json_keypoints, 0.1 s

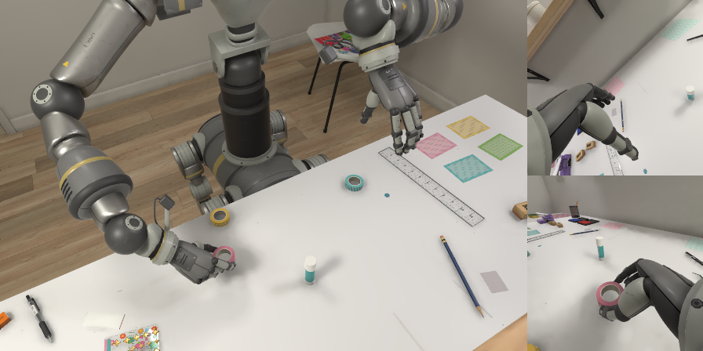R 541 -293 52, -22 60 -77, 94 34 -1, 26, tips 13 12 104, 13 65 105, 5 37 56, -8 34 51, -18 33 45. L 597 25 282, 0 0 -100, -100 0 0, 81, tips 13 10 103, 18 -89 104, 3 -90 105, -11 -90 102, -24 -88 86. Camera 968 -379 711, -64 29 -71, 46 88 -6
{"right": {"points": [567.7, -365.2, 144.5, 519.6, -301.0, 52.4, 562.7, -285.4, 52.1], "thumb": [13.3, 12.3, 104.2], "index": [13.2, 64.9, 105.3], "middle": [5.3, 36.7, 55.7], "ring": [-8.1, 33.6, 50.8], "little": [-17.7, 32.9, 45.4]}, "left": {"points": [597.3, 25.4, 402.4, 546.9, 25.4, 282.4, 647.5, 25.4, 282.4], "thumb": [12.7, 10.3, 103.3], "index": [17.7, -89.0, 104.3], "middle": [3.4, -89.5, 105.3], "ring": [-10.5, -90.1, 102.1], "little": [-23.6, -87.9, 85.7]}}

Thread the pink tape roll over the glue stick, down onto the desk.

{"right": {"points": [596.4, -326.2, 163.5, 557.6, -258.1, 71.3, 587.1, -248.6, 71.1], "thumb": [13.9, 24.7, 102.3], "index": [14.2, 52.4, 103.2], "middle": [5.3, 36.7, 54.3], "ring": [-8.2, 33.6, 49.6], "little": [-17.2, 32.9, 44.3]}, "left": {"points": [597.0, 25.3, 402.5, 546.7, 25.3, 282.5, 647.3, 25.4, 282.5]}}
